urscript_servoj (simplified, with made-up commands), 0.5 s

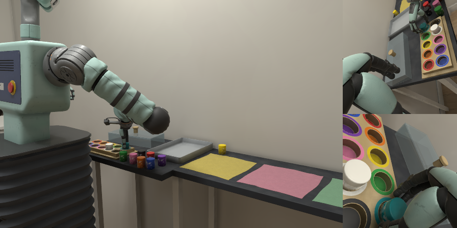R joints 39 42 -60 118 52 -72 51, 380 -49 42, 0 -1 -100, 68 73 -1, 42, tips 13 12 105, 19 66 106, 3 66 105. L joints 3 48 29 137 133 -127 27, 301 312 233, 0 0 -100, -58 82 0, 81, tips 13 10 103, 18 -89 104, 3 -90 105. Torso joints 286. Base. Camera -512 -1113 429, 74 65 -18, 66 -75 -2
right: servoj([0.6872, 0.7259, -1.0530, 2.0665, 0.9050, -1.2628, 0.8951])
right: rq_move(123)
right: set_thumb([0.013, 0.012, 0.105])
right: set_index([0.019, 0.066, 0.106])
right: set_middle([0.003, 0.066, 0.105])
left: servoj([0.0587, 0.8351, 0.5039, 2.3954, 2.3137, -2.2092, 0.4654])
left: rq_move(0)
left: set_thumb([0.013, 0.010, 0.103])
left: set_index([0.018, -0.089, 0.104])
left: set_middle([0.003, -0.090, 0.105])
set_torso([0.286])
set_base([0.000, 0.000, 0.0000])

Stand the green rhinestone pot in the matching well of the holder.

right: servoj([0.6997, 0.7332, -1.0457, 2.0872, 0.9274, -1.2864, 0.9112])
right: rq_move(114)
right: set_thumb([0.013, 0.011, 0.105])
right: set_index([0.018, 0.068, 0.106])
right: set_middle([0.003, 0.068, 0.105])
